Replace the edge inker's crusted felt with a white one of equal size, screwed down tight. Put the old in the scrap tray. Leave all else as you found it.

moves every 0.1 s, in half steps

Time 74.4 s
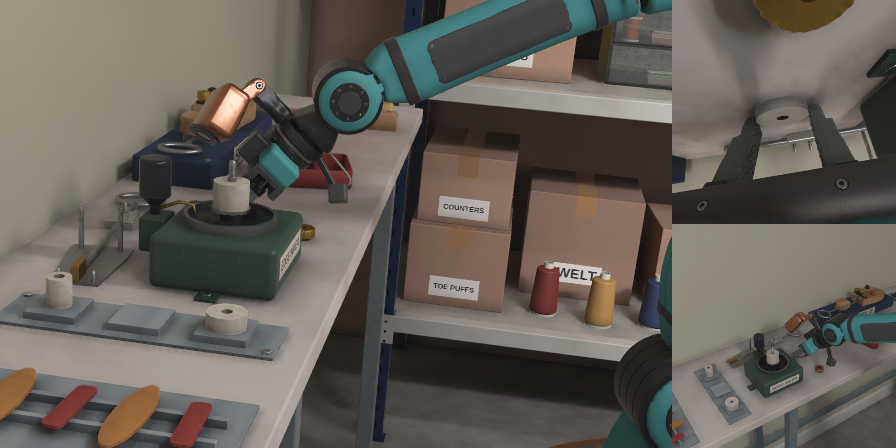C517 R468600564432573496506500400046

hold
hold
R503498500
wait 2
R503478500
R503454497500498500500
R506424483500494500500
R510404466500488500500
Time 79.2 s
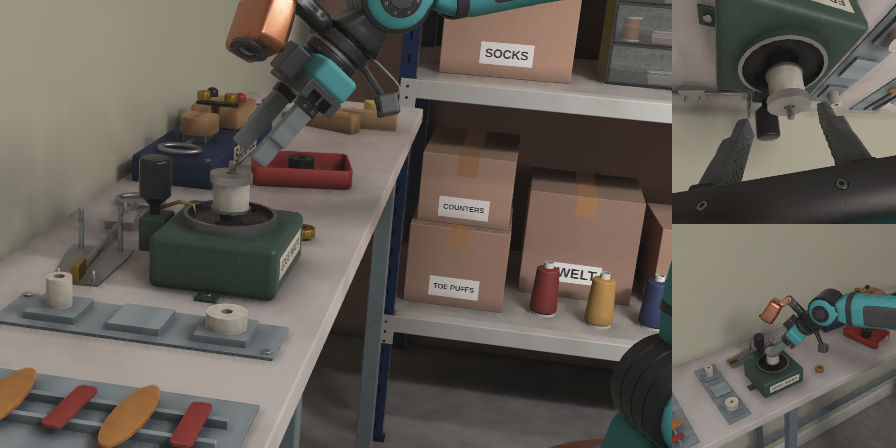C517 R482568528441578479536502407062

R537520561519476471500
R535530563521474470482
R533536562521474470500
R532538563519474471500
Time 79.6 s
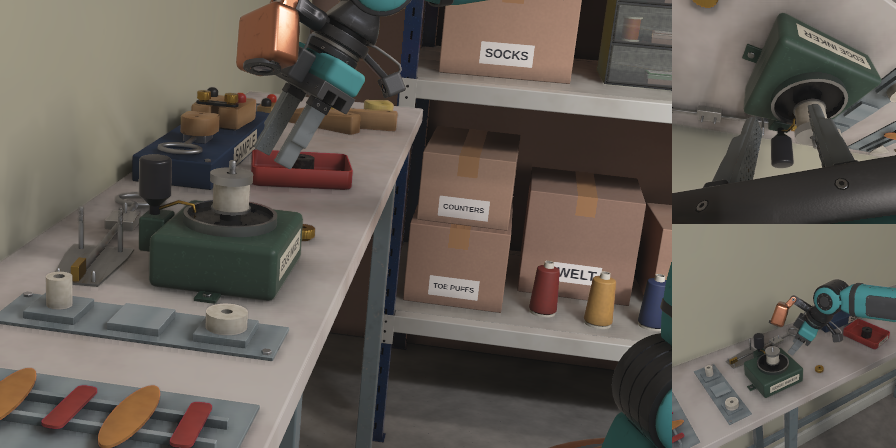C517 R488573538458589481550505414044

R530540562519476471500
R529542560521476472500
R528544559522474471500
R526546558522474471500
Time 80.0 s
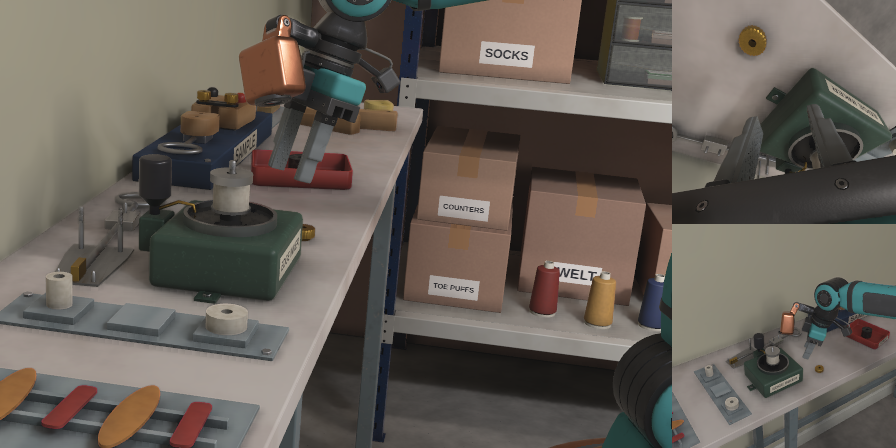C517 R493580548476596487563505423044

R525550556521474470500
R524550552519476471500
R521550540519478474500
R516542529516482479500
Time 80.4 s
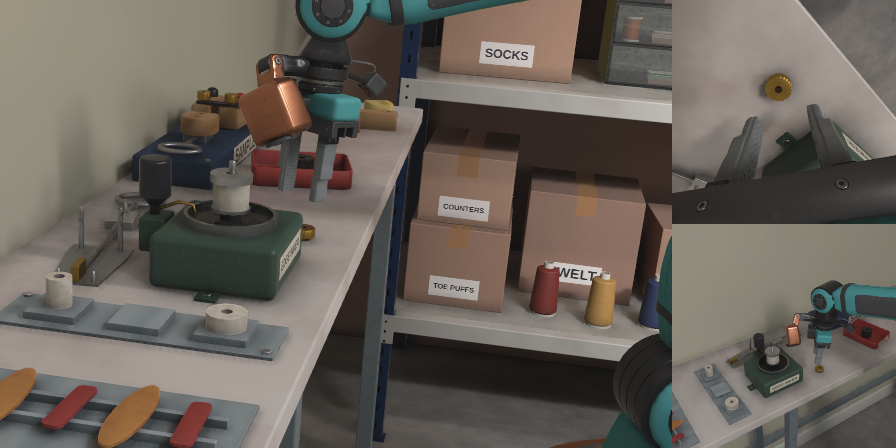C517 R496589557494600496574502433044

R509528516
R505512509504496493500
hold
hold
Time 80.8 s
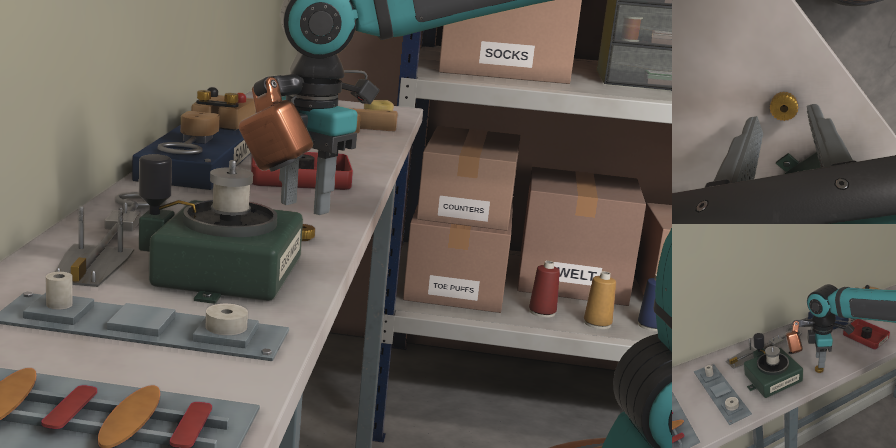C517 R497593559500600500578500437044

R503498500
hold
R501508499
R501528499
R501544499
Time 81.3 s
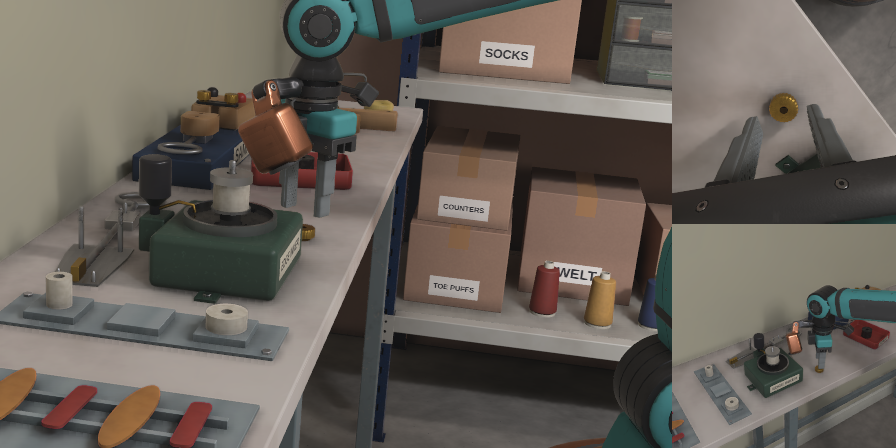C517 R497594559500600500577500437044

R503548500
R501538501
hold
hold
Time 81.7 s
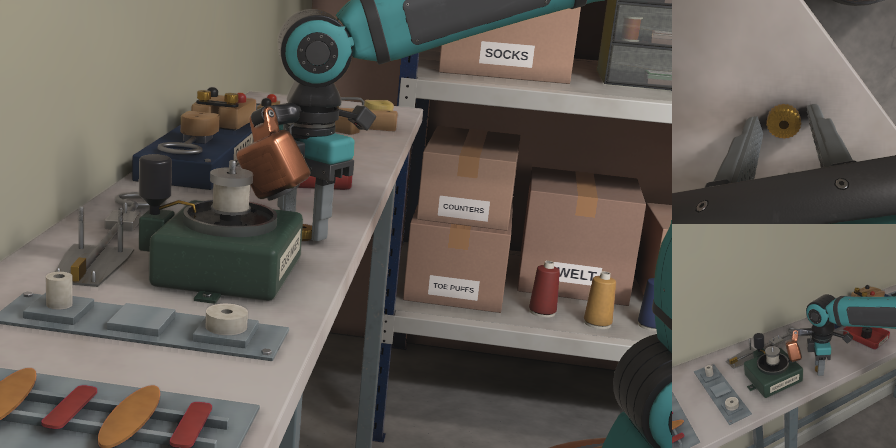C517 R497602559500600500577500437044

R503500500
R503498500500500500460
R503498500500500500460
R503496500500500500460
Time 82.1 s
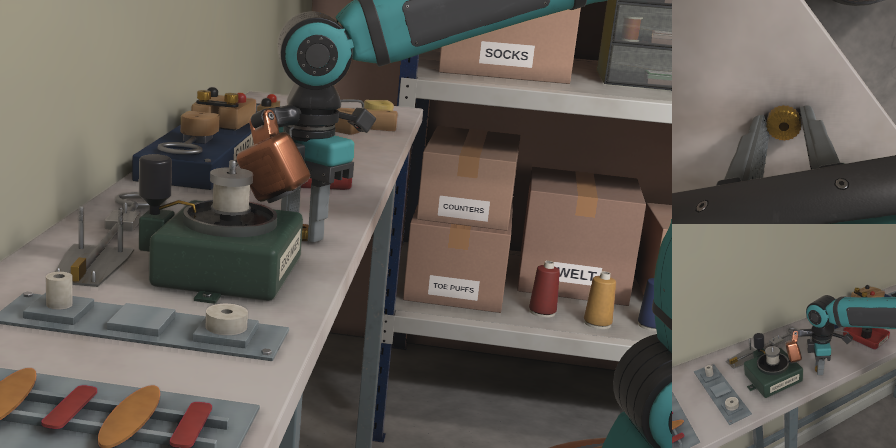C517 R497602559500600500577500437031

R503496500500500500490
R503496500500500500490
R503498500500500500490
hold
hold
R501496501
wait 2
R503478500501496501500
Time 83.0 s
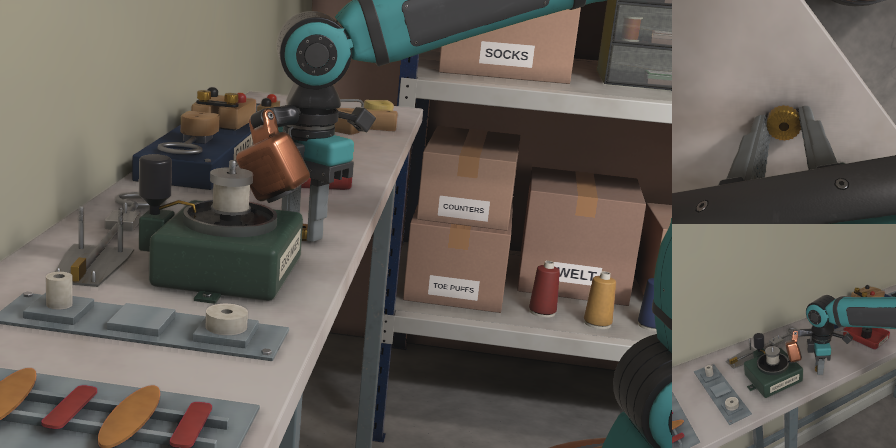C517 R497602559500600500577500437029

R501456499501492501500
R500432497500480500500
R499422496500468500500
R496416490500460500500
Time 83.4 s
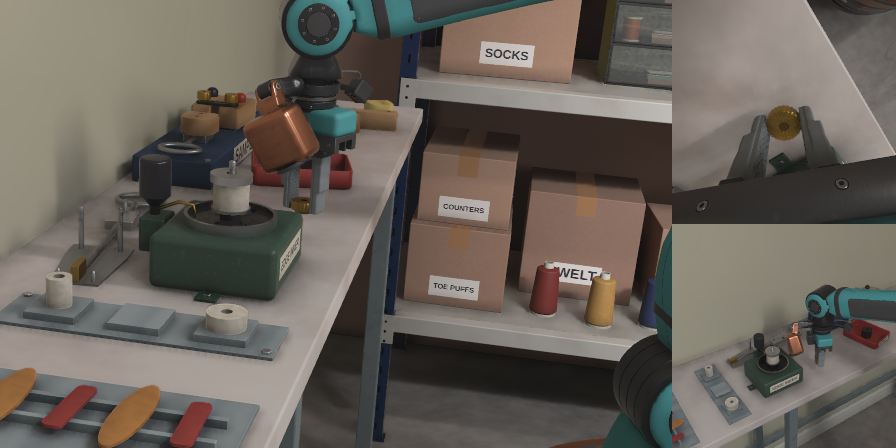C517 R497591558500600500585500447029

R493416484500456500500
R490418474500456500500
R484422468500456500500
R480426461500456500500
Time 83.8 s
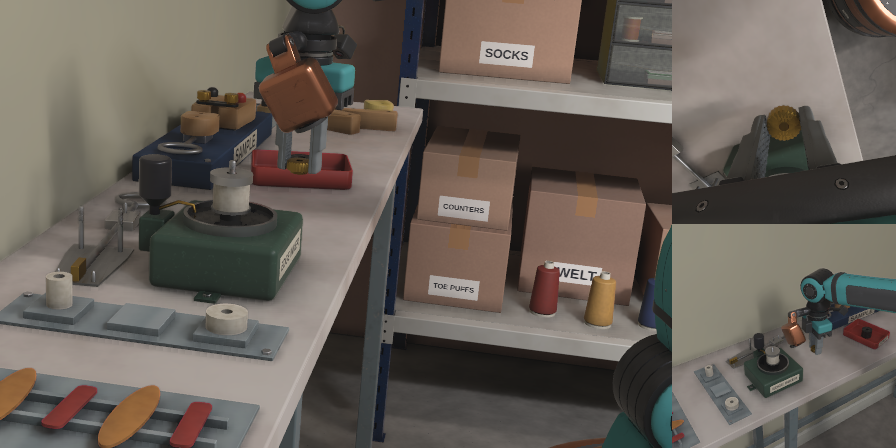C517 R494578554500600500596500471029

R479432457500456500500
R475438450500456500500
R472444444500456500500
R468452439499456499500
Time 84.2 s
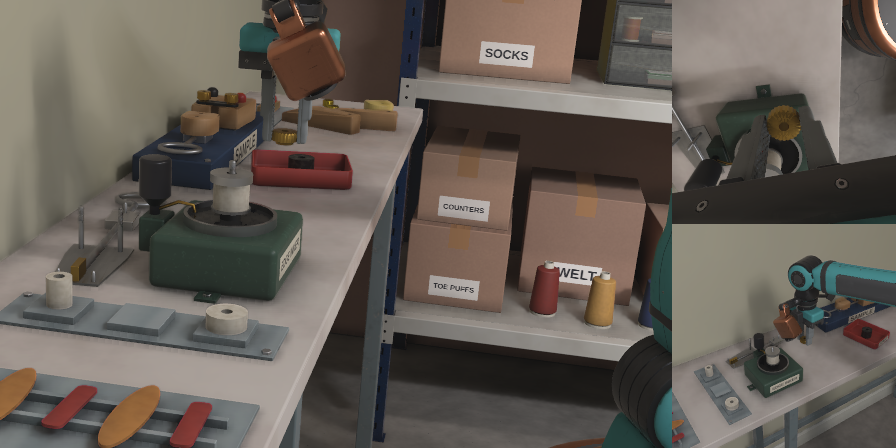C517 R490568545500600501600500497029

R466462434499456499500
R464470432499456501500
R463480428499456501500
R463490428499456501500
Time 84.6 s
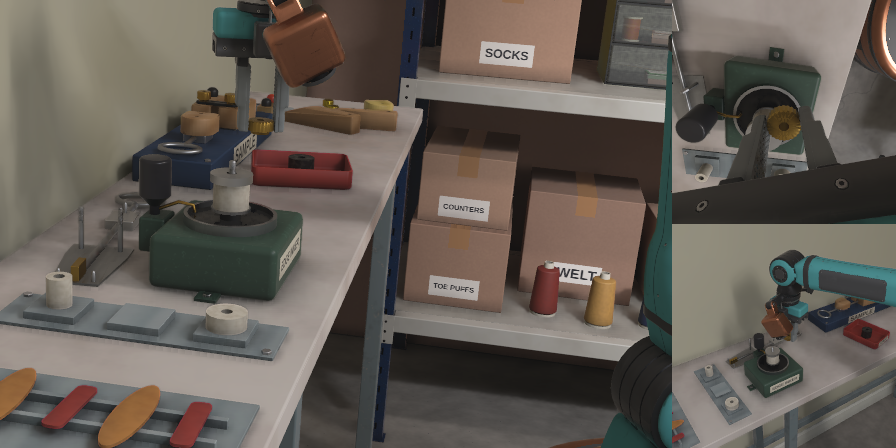C517 R483563533500600500597500523029

R464502429500458500500
R472516444500462500500
R480522461500470500500
R492518480
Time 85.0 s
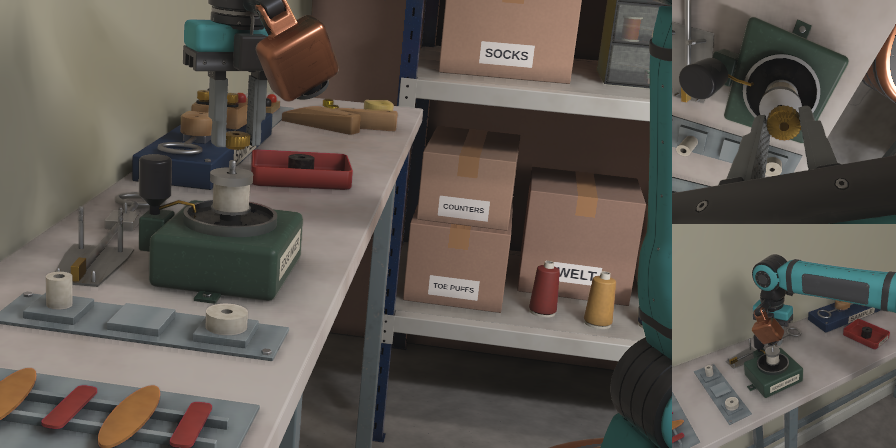C517 R477566524500600500590500543029

R497508491499490501500
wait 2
R503498500500500500500
hold
R503500500
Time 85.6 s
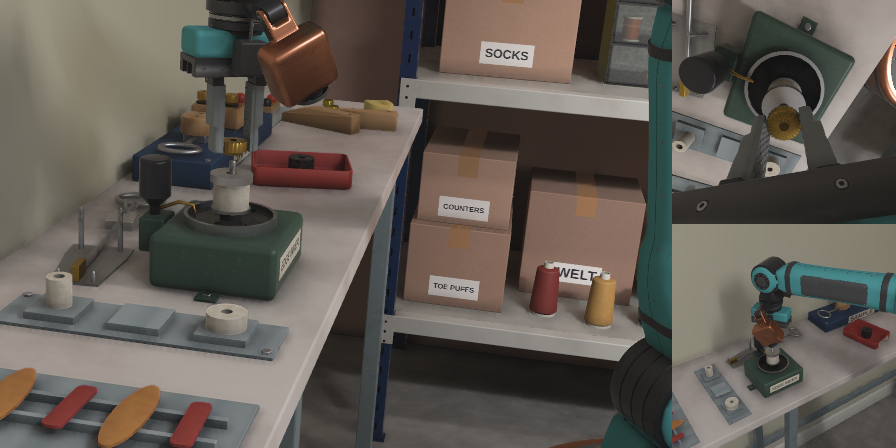C517 R477567524500600500589500546029

R503504500
R503508500
R504512502
R504514502
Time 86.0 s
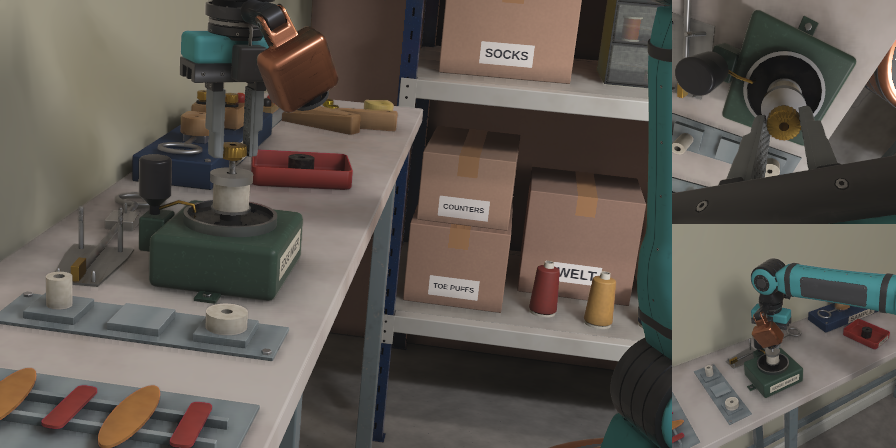C517 R477569524500600500589500546029

R503516503
R501514501
hold
R503502500
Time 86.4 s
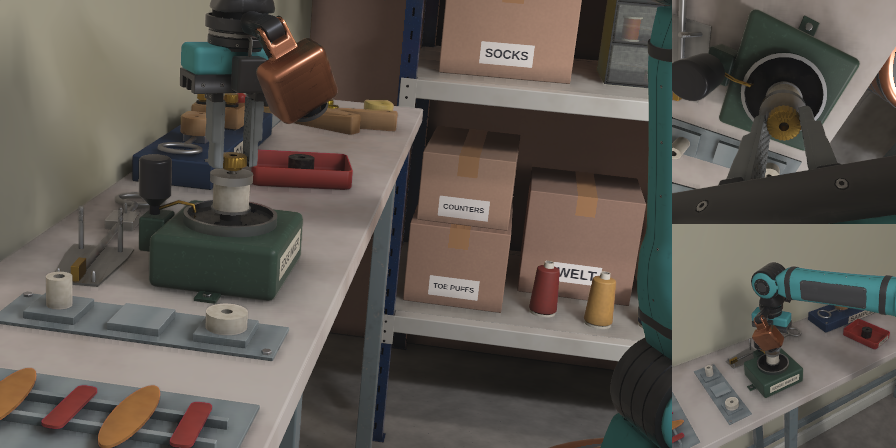C517 R477571524500600500589500546029

hold
hold
R503500500500544500500
R503500500500586500500
R503500500500620500500
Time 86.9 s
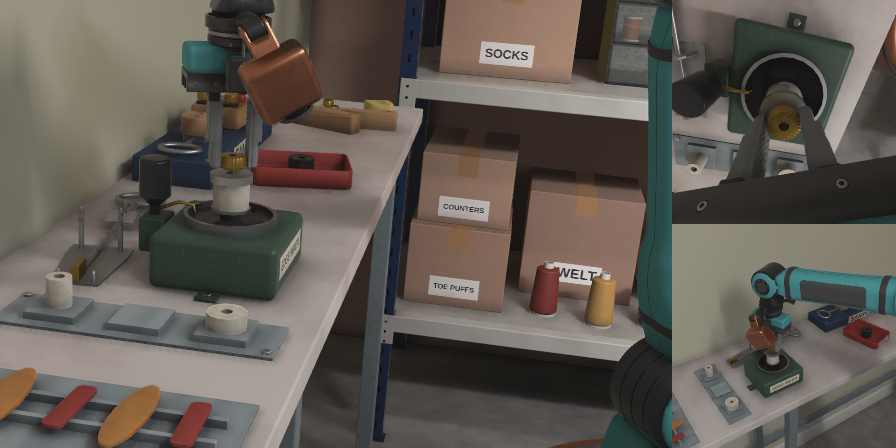C517 R477571524500600500598500518029

R503500500500630500500
R503500500500632500500
R503500500500632500500
R503500500500632500500
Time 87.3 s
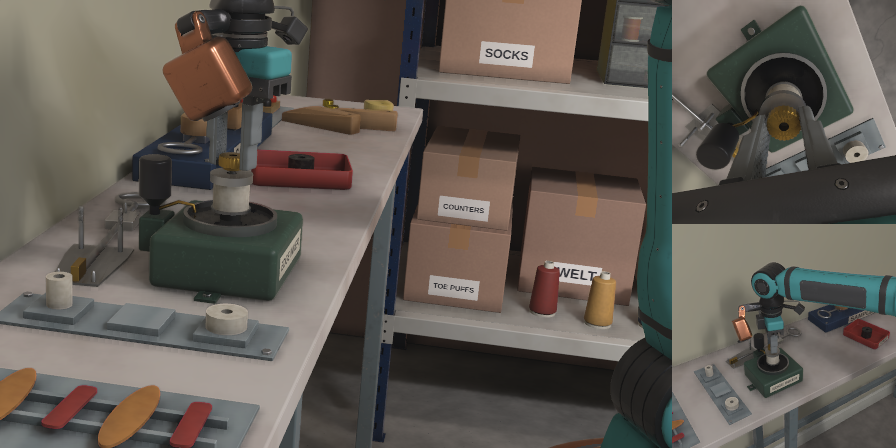C517 R477571524500600500588500453029

R503500500500632500500
R503500500500632500500
R503500500500634500500
R503500500500634500500
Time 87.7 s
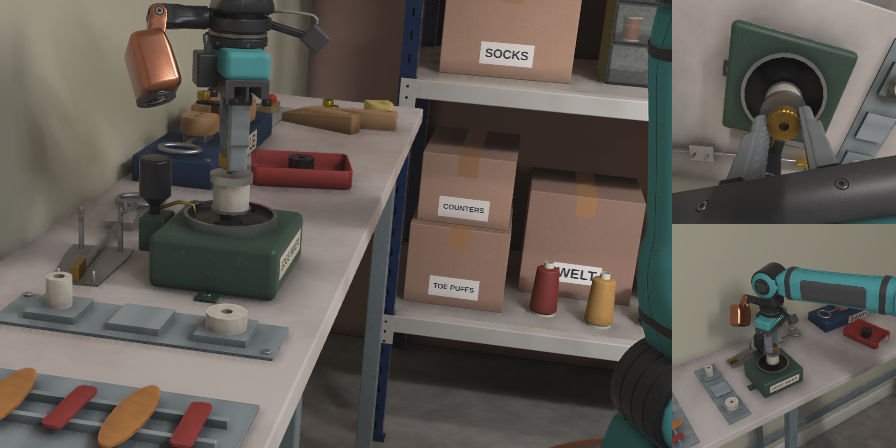C517 R477571524500600500521500402029

R503500500500634500500
R503500500500632500500
R503500500500632500500
R503500500500632500500
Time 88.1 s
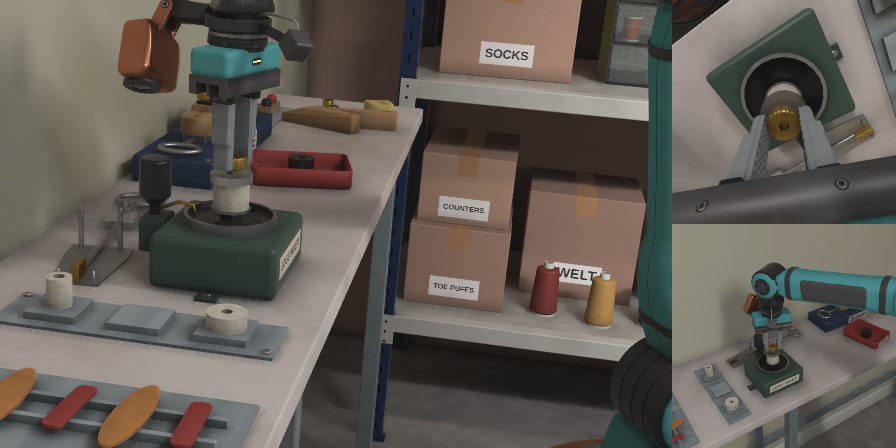C517 R477572524500600500455500411029

R503500500500634500500
R503500500500634500500
R503500500500634500500
R503500500500632500500
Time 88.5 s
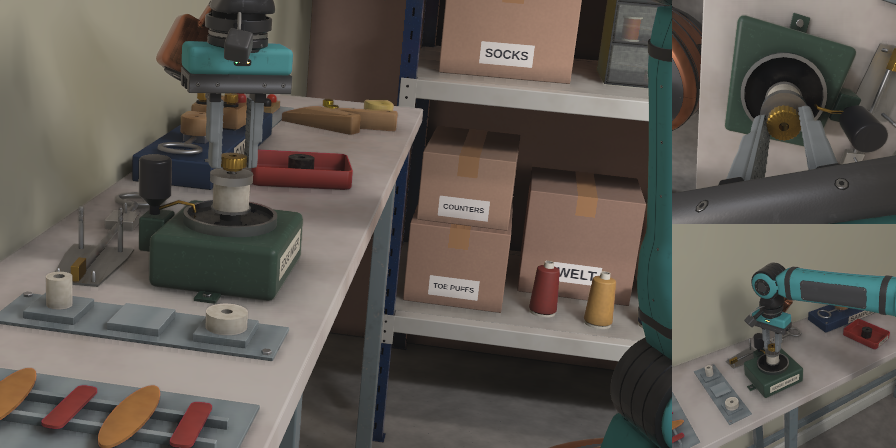C517 R477572524500600500402500478029

R503498500500632500500
R503498500500632500500
R503498500500632500500
R503498500500632500500
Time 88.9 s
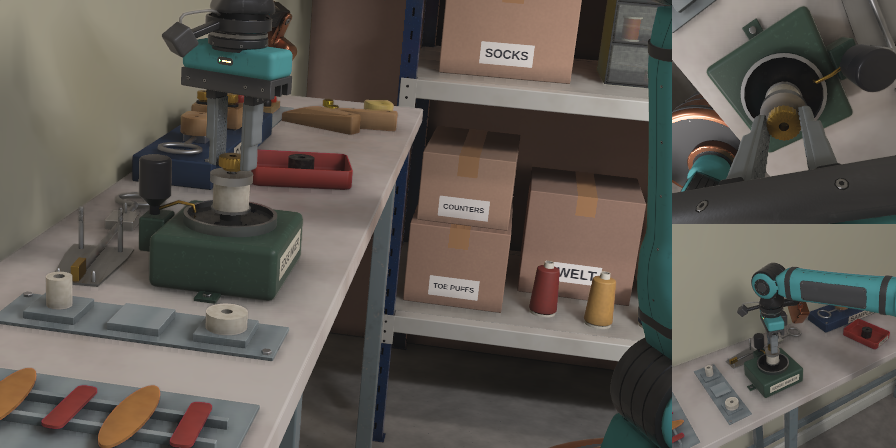C517 R477572524500600500410500544029

R503498500500624500500
R503498500500590500500
hold
hold
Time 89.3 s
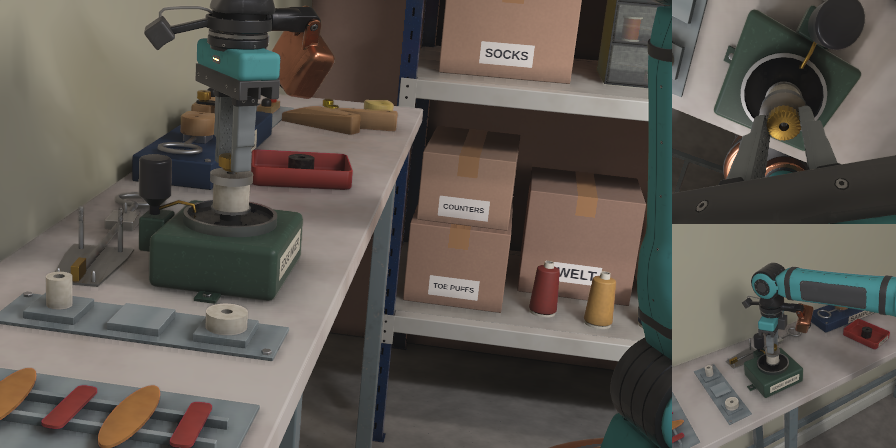C517 R477572524500600500449500586029

hold
hold
hold
R503498500500500500510
R503498500500500500509
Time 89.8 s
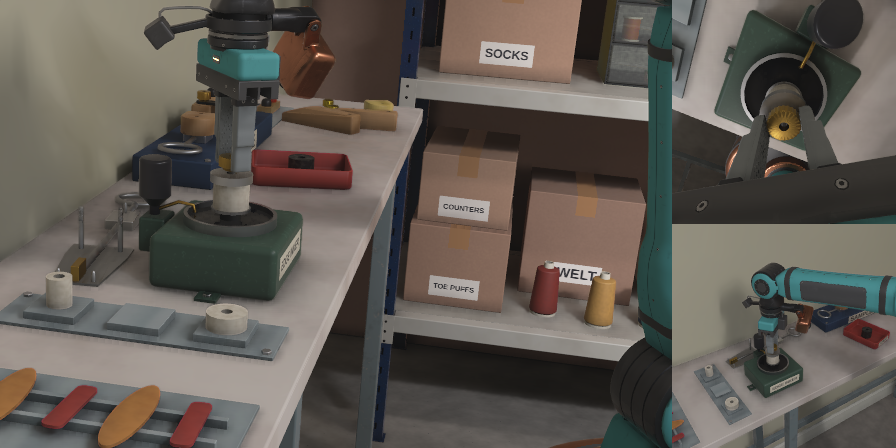C517 R477572524500600500450500586039

hold
hold
R501498501500476500500
R501498501500432500500
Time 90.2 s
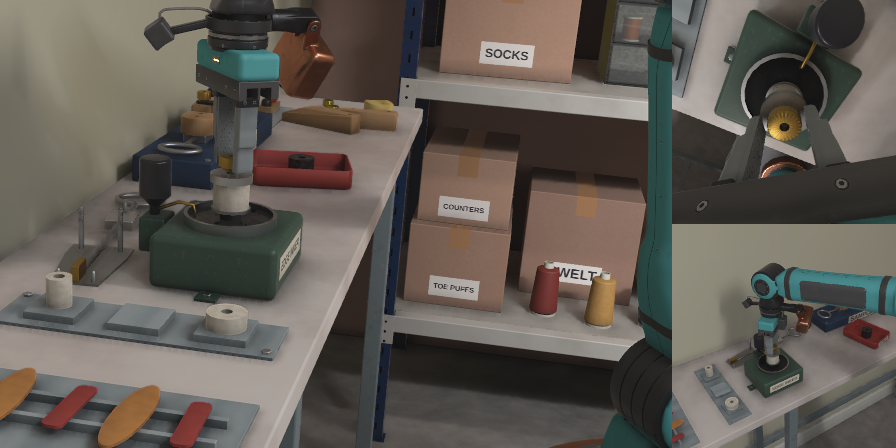C517 R477572524500600500447500585038

R503498500500390500500
R503496500500368500500
R503496500499360501500
R503496500499358501500
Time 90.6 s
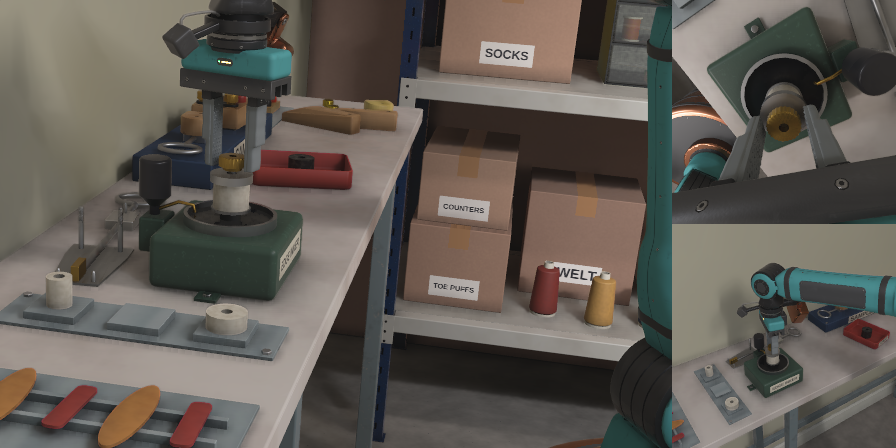C517 R477572524500600500405500532038

R503498500500358500500
R503498500500358500500
R503498500500358500500
R504496502499358501500
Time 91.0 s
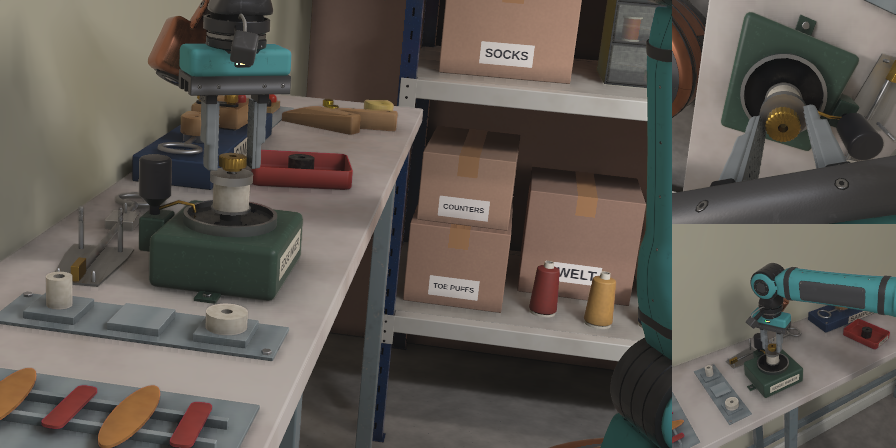C517 R477572524501600500413501451038

R504496502499358501500
R503496500499360501500
R501498501499360501500
R501498501499358501500
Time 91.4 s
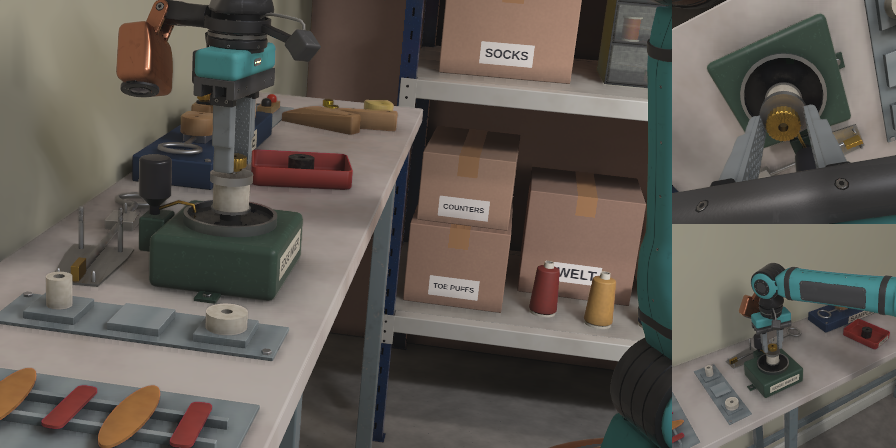C517 R477572524500600500478500402038

R501498501500358500500
R503496500500358500500
R503498500500358500500
R503496500499358501500
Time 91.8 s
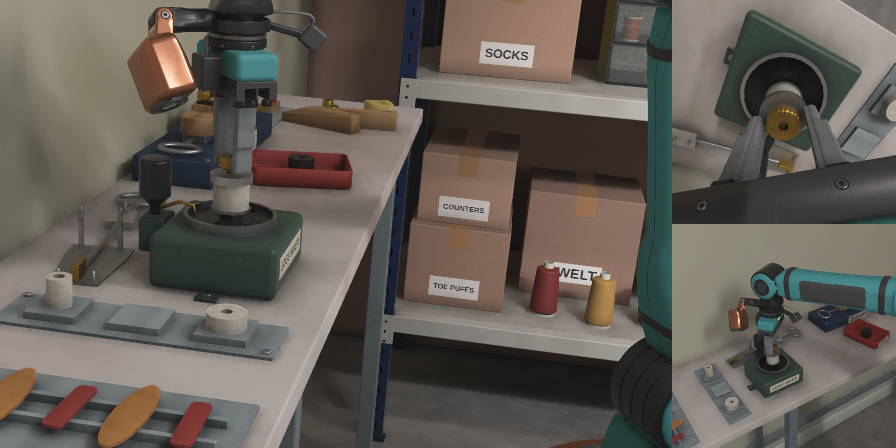C517 R477572524500600500549500413038

R504496502499358501500
R503496500500360500500
R503498500500360500500
R503498500500358500500
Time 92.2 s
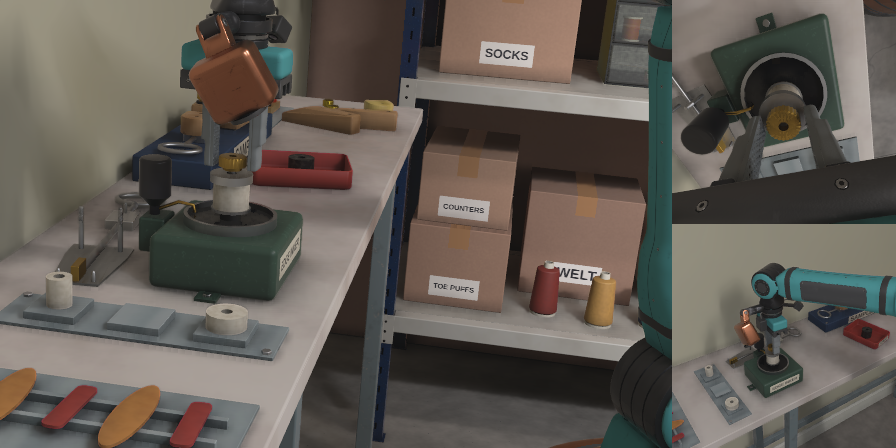C517 R477572524500600500599500488038

R501498501500358500500
R503496503500358500500
R503498500500358500500
R503498500500358500500
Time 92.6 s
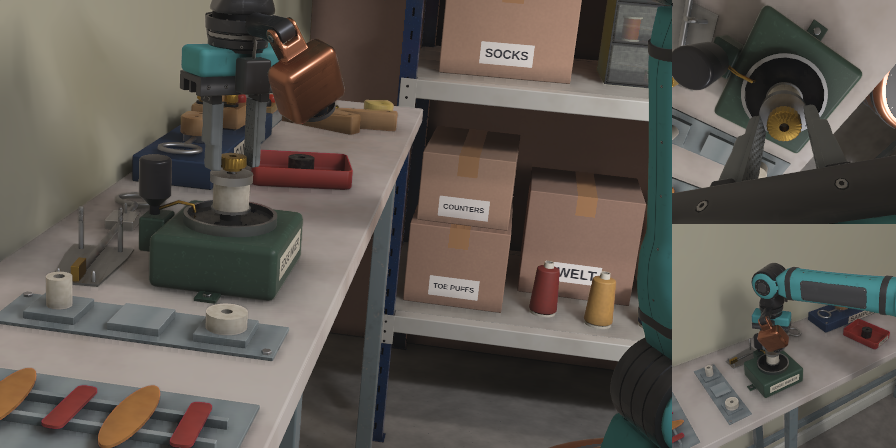C517 R477572524500600500575500566038

R503498500500358500500
R503496500500358500500
R503496500501384501500
R503496500501428501500
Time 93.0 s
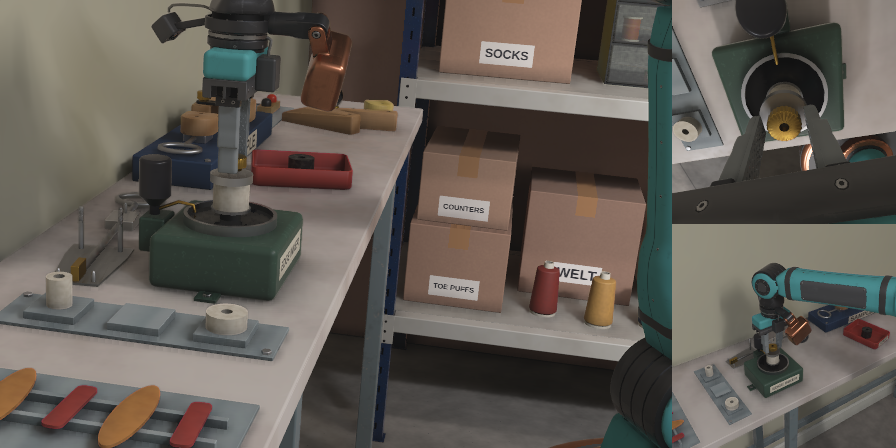C517 R477572524500600499505501600038

hold
hold
R503498500500498500462
hold
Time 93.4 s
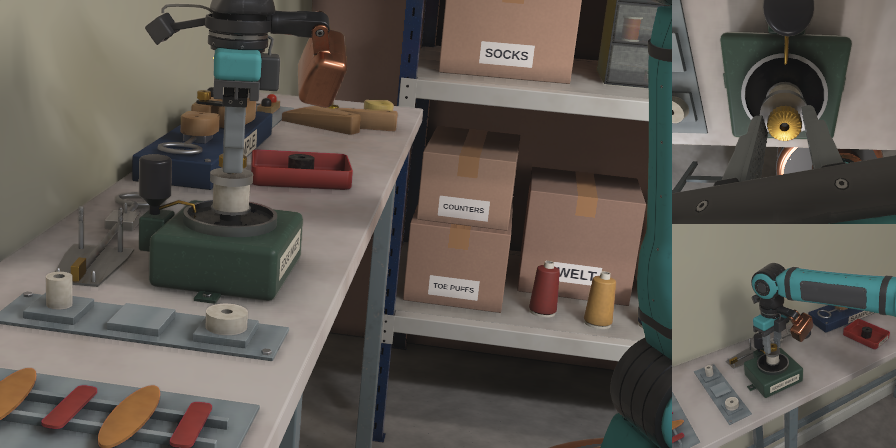C517 R477572524500600500491500600029

R503498500
hold
R503498500500526500500
R503498500500570500500
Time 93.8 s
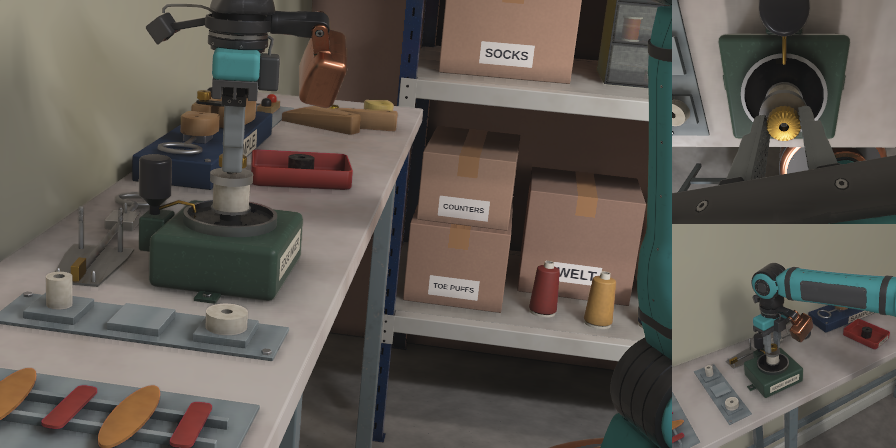C517 R477572524500600500498500600029

R503498500500610500500
R503498500500632500500
R503498500500640500500
R503498500500642500500
